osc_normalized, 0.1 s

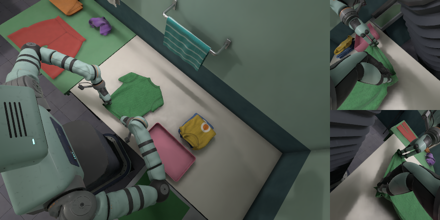R 338 24 48, -2 -8 -100, -26 96 -7, 0, tips 12 34 105, 18 40 105, 3 40 106. L 296 195 50, -19 -7 -98, -32 95 0, 0, tips 11 -35 105, 18 -39 104, 4 -42 106. Base. Camera 323 -230 1037, 24 22 -95, 85 -52 10

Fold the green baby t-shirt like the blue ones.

[-0.035, -0.013, -0.034, -0.012, 0.009, 0.005, 1.00, 0.000, 0.000, 0.000, 0.000, 0.000, 0.000, 0.000, 0.000, 0.000, -0.032, -0.012, -0.038, -0.005, 0.017, -0.003, 0.99, 0.000, 0.000, 0.000, 0.000, 0.000, 0.000, 0.000, 0.000, 0.000, 0.000, 0.000, 0.000]
